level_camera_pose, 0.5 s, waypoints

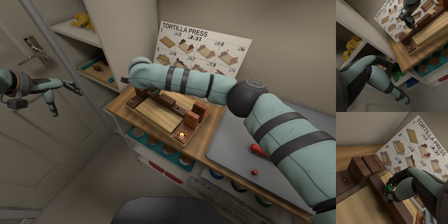R -51 413 432, -1 100 4, 39 -4 92, 10, tips 13 28 104, 21 52 105, 6 50 105. L -332 329 296, 0 100 1, -37 1 -93, 81, tips 13 10 103, 20 -88 105, 5 -90 105. Base. Camera 508, 0 79 61, 100 0 0
R487603358499600504539496592010t500500500i500500500m500500500 L417582324500600501463501407081t500500500i500500500m500500500 B500500500

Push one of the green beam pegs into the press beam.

R487606358499600504539496592000t502514495i498491497m500494498 Li499499500m500501500
